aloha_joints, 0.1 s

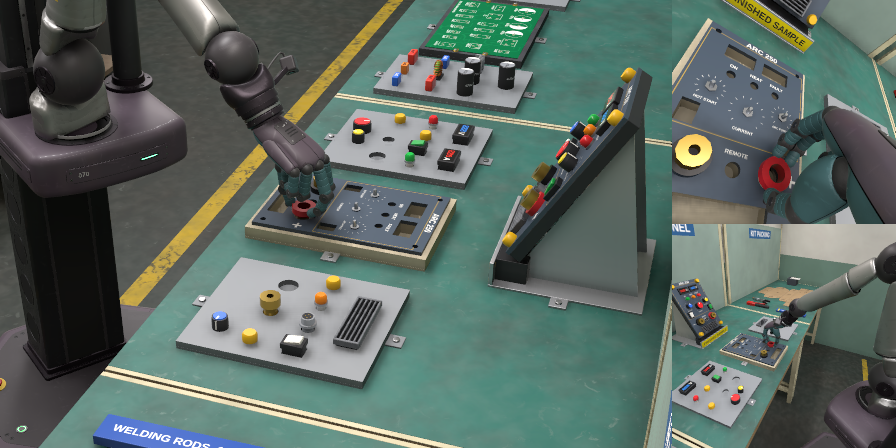R joints -20 17 -4 110 16 17 -19, 525 166 49, -1 0 -100, 93 38 -1, 30, tips 15 23 124, 24 69 126, 6 68 125, -10 41 60, -21 41 55. Torso joints 520. Base. Camera 1744 -599 870, -71 48 -51, 56 83 0
[-0.346, 0.301, -0.067, 1.919, 0.279, 0.299, -0.337, 0.31, 0.015, 0.023, 0.124, 0.024, 0.069, 0.126, 0.006, 0.068, 0.125, -0.010, 0.041, 0.060, -0.021, 0.041, 0.055, 0.520, 0.000, 0.000, 0.000]

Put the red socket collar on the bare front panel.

[-0.417, 0.354, -0.145, 1.806, 0.193, 0.503, -0.239, 0.16, 0.015, 0.028, 0.123, 0.023, 0.067, 0.125, 0.006, 0.066, 0.125, -0.011, 0.041, 0.060, -0.021, 0.041, 0.055, 0.520, 0.000, 0.000, 0.000]
